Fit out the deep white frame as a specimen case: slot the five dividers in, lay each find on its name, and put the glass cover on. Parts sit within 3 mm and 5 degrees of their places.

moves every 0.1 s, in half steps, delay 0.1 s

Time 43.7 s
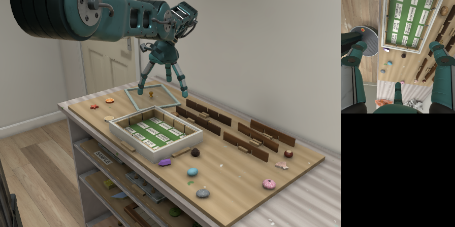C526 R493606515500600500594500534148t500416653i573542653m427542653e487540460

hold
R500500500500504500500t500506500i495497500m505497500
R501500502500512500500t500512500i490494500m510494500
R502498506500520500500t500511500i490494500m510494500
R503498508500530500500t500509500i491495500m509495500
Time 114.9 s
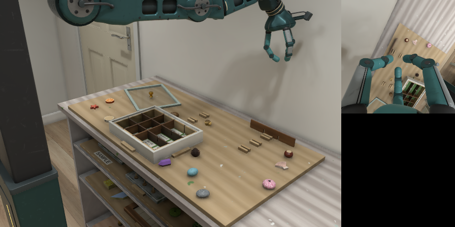C526 R597587535519595476422500438027t500478652i519511652m481511652e515538505

hold
R498502501
R500510500e498512501
R500520500e498520501
R500528500e498530501
R500534500e498536501
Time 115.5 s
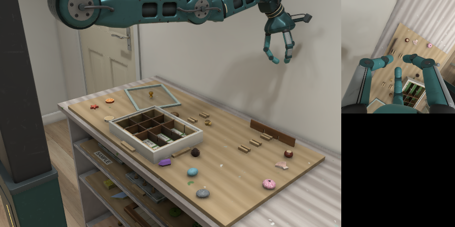C526 R597589535519595476422500438027t500478652i519511652m481511652e515540505

R500544500e498542501
R500550500e498544501
R499550498e498544501
R500536500e498536501
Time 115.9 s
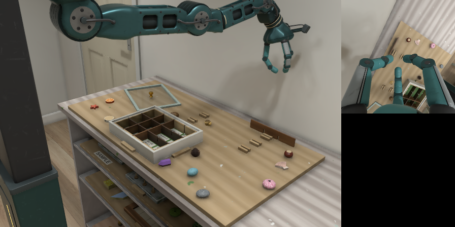C526 R597599535519595476422500438027t500478652i519511652m481511652e515549505

R501532502e500534500
R500540500e500540500
R500540500e498540501
R500540500e500540500
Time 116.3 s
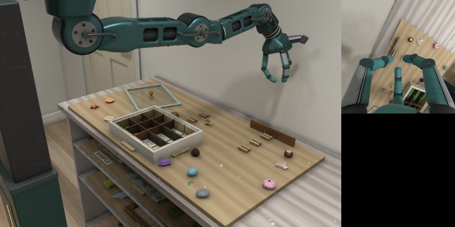C526 R597608535519595476422500438027t500478652i519511652m481511652e515557505

R500538500e498540501
R500538500e498538501
R500540500e498540501
R500540500e498540501
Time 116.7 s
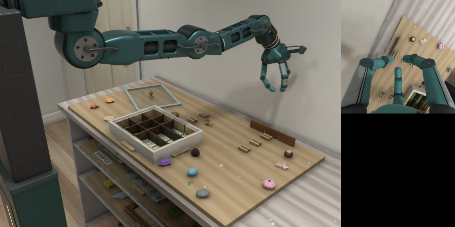C526 R597616535519595476422500438027t500478652i519511652m481511652e515566505

R500538500e498540501
R500538500e498540501
R500538500e498538501
R500538500e498538501
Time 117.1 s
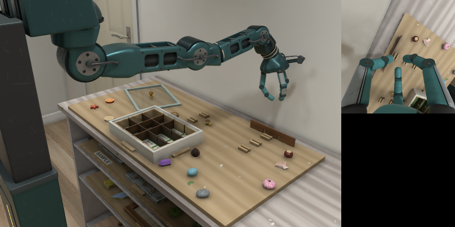C526 R597625535519595476422500438027t500478652i519511652m481511652e515575505

R500538500e498540501
R500540500e498542501
R500544500e498542501
R500542500e498542501
